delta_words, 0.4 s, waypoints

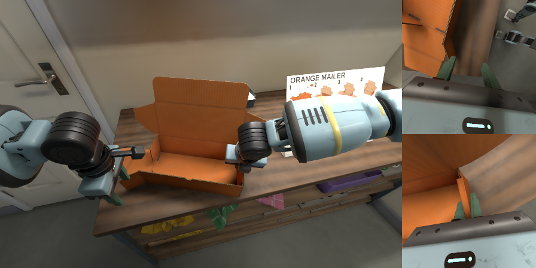R 135 459 322, 7 94 34, 99 -1 -16, 9. L -214 403 207, 2 100 7, 6 6 -100, 60. Base. Camera 1321, 0 69 72, 100 0 0

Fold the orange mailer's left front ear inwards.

R right 1 down 3 tipright 1 close 9 L left 3 down 69 away 2 tipnear 4 cw 14 tipleft 2 open 1 B500500500
